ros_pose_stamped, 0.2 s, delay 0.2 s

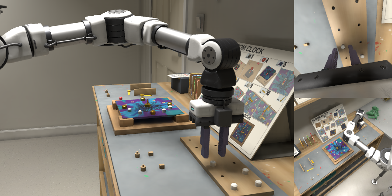R 580 -457 878, 0 0 -100, 87 -49 0, 31. Base. Camera 42 -823 1182, 65 71 -27, 74 -67 0
pose: {position: {x: 0.5804, y: -0.4571, z: 0.8781}, orientation: {x: -0.864, y: -0.503, z: 0.000, w: 0.001}}
gripper: {position: 0.0306}
base: {forward: 0.0000, left: 0.0000, turn_left: 0.000}

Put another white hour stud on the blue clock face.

pose: {position: {x: 0.5800, y: -0.4573, z: 0.8581}, orientation: {x: -0.864, y: -0.503, z: -0.001, w: -0.003}}
gripper: {position: 0.0236}
base: {forward: 0.0000, left: -0.0001, turn_left: 0.000}
